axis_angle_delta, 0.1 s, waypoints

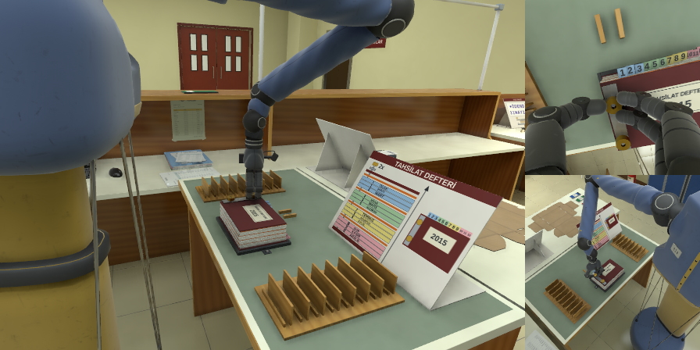R 394 -486 885, -1 1 -100, -100 3 1, 13, tips 0 -20 158, 15 15 160, -15 16 160. Base. Camera -664 -379 1333, 94 -12 -33, -12 -99 3

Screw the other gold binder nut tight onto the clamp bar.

position: -0.1 0.0 -0.1; rotation: 0.00 0.00 -1.00 25.5; gripper: 0.0; thumb: 0.0 0.8 -0.3; index: 0.0 -0.6 -0.3; middle: 0.0 -0.6 -0.3
base: 0.0 0.0 0.0
